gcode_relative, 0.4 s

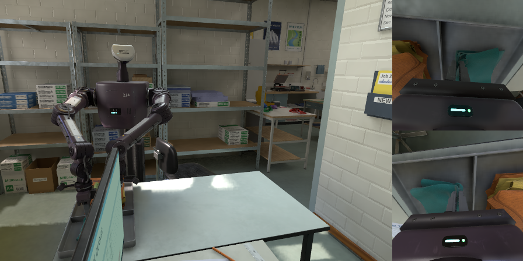R 623 -50 49, 10 9 -99, -98 -19 -11, 5. L 605 47 49, 13 -8 -99, 98 19 11, 7. Base. Camera 1583 332 662, -97 7 -24, 7 100 2

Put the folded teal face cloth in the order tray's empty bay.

T1 G91 G1 X-0.5 Y-0.1 Z-4.2 A-0.6 B1.2 C0.0 S5.2
T2 G91 G1 X-1.0 Y0.6 Z-5.1 A-0.2 B1.2 C-0.1 S6.8
